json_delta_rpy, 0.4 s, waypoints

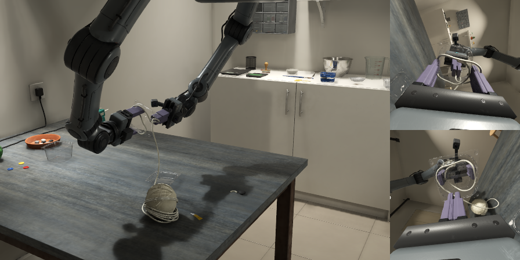R 304 21 226, -10 99 0, 41 4 -91, 3. L 338 79 231, 8 -100 0, -42 -3 91, 71. Base. Camera -529 1090 592, 51 -81 -29, -85 -53 -2

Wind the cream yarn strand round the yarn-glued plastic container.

{"right": {"position": {"x": -10.8, "y": -0.5, "z": -2.6}, "rotation": {"roll": 0.0, "pitch": 0.0, "yaw": 0.1}, "grip": 0.06}, "left": {"position": {"x": 0.2, "y": -0.1, "z": 0.5}, "grip": 0.73}, "base": {"forward": 0.3, "left": 0.0, "turn_left": 0.0}}
